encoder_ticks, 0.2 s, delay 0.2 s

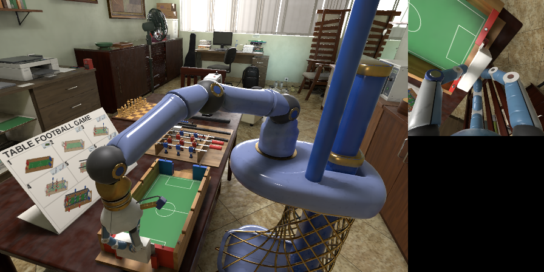R joints -42 70 42 47 -43 80 -20, 404 507 114, 0 -10 -99, -4 99 -10, 23, tips 0 -26 146, 12 11 143, -12 11 143. Torso joints 537. Base. Camera 131 840 620, 23 -86 -45, -96 -27 3
1572,2845,2530,2581,1560,2955,1826,23,0,-26,146,12,11,143,-12,11,143,537,0,0,2048

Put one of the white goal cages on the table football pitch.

1564,2878,2518,2569,1556,2935,1825,8,0,-14,142,7,3,139,-7,4,139,537,0,0,2048
